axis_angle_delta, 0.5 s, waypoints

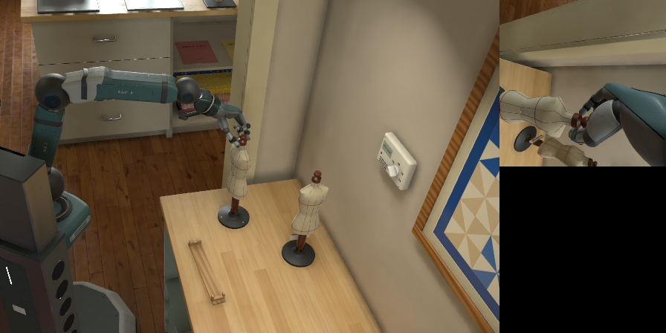R 336 -527 337, -22 -64 -74, 95 -32 0, 19, tips 15 23 124, 15 70 125, 7 43 74. Base. Camera -915 -901 1330, 74 20 -64, 34 -94 10

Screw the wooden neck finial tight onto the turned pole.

position: 0.0 0.0 0.0; rotation: 0.88 -0.35 -0.32 0.3; gripper: 1.1; thumb: 0.0 0.4 0.0; index: 0.0 -0.7 0.0; middle: 0.0 0.0 0.0
base: 0.0 0.0 0.0
